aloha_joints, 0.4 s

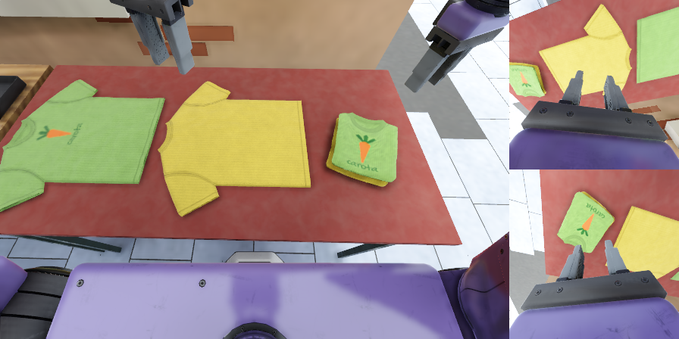R joints 167 -17 -27 99 49 -93 -25, 454 -325 320, -1 0 -100, -41 91 0, 40. L joints 162 25 47 94 6 -112 53, 425 131 382, 0 0 -100, 46 89 0, 40. Torso joints 692. Base. Head 0 62. Camera 114 0 589, 47 0 -88, 0 -100 0
[2.819, 0.443, 0.825, 1.644, 0.099, -1.947, 0.928, 0.43, 2.916, -0.293, -0.463, 1.729, 0.850, -1.618, -0.444, 0.43, 0.692, 0.000, 0.000, 0.000, 0.001, 1.081]

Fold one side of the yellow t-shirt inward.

[2.614, 0.692, 0.963, 1.960, -0.269, -1.773, 0.728, 0.43, 2.871, -0.256, -0.325, 1.905, 0.721, -1.270, -0.816, 0.43, 0.692, 0.000, 0.000, 0.001, -0.001, 1.081]
